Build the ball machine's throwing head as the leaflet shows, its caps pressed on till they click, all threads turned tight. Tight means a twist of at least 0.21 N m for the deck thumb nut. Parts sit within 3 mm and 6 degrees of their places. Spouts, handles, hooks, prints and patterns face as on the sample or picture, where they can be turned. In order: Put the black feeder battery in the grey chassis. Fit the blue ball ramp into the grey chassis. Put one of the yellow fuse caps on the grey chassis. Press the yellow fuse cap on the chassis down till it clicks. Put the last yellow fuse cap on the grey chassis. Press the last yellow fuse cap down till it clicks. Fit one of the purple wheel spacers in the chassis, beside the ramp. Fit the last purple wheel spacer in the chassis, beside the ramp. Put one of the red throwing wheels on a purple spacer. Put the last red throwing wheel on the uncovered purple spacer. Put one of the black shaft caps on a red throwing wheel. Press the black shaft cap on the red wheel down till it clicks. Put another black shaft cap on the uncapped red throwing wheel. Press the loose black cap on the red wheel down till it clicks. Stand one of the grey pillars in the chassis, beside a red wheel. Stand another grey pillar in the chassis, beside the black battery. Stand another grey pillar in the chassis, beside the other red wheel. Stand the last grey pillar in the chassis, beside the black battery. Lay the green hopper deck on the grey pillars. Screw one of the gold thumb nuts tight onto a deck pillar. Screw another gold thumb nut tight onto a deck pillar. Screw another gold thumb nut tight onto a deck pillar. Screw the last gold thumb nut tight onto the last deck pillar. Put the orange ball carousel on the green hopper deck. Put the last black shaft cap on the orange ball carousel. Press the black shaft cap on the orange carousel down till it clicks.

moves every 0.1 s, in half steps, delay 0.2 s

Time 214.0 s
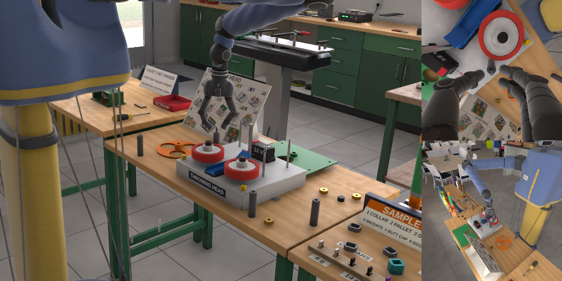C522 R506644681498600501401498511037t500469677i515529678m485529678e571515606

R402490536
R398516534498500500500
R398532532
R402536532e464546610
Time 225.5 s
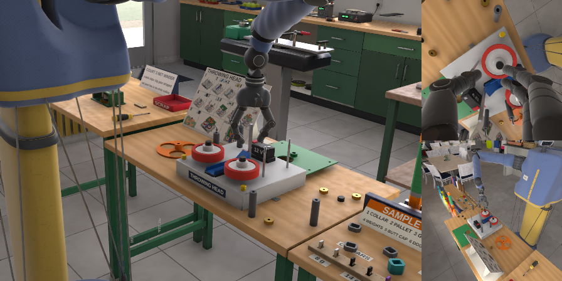C522 R536645625500600500401500489042t500467677i515531678m485531678e554512527

R502546402500492500500
R503548406500494500500
R501544420498494498500
R500540436498494498500e448526439
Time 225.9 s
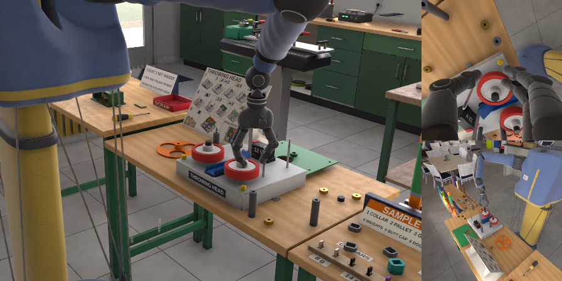C522 R537657602500600501402500482042t500467677i515531678m485531678e540519506

R500532462
R499528480
R500514496
hold
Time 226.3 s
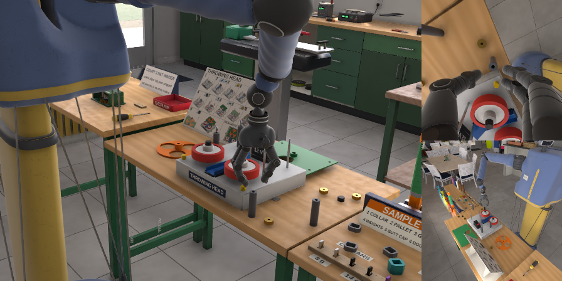C522 R538664592500600500402500479042t500467677i515531678m485531678e534523500

hold
R496496500
hold
hold
